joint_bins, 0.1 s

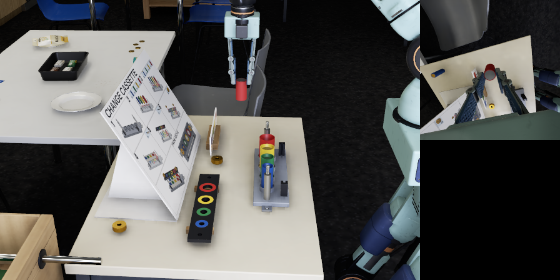R joints 32 43 -17 83 14 55 -143, 448 -395 957, 1 -1 -100, -100 0 -1, 31. Torso joints 388. Base. Camera 408 1173 1548, 8 -89 -45, -100 -8 -2

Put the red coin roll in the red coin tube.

121 120 128 141 126 124 134 40 128 128 128 128
